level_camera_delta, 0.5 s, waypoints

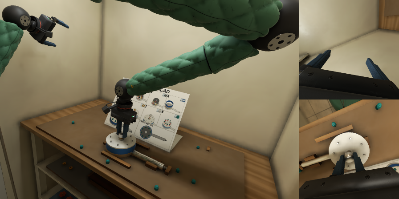R -77 393 648, 0 100 0, -81 0 59, 26. L -465 13 898, 28 22 93, -58 82 -2, 110. Base. Camera 486, 4 32 95, 99 -12 0

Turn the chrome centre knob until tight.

R500500500500628500490 L500500500500500500500 B500500500
